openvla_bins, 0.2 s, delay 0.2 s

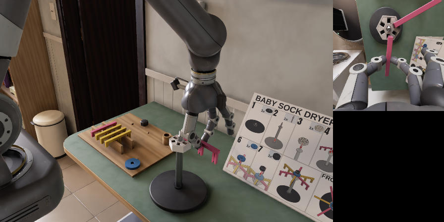R 95 77 753, 4 86 50, 72 -37 58, 6, tips 0 -16 175, 30 94 176, 0 13 177, -30 94 176. Base. Camera 1497, 1 -89 -46

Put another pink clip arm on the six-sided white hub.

127 131 130 128 125 126 0 128 128 128 128 128 128 128 128 128 128 128 128 128 128 128
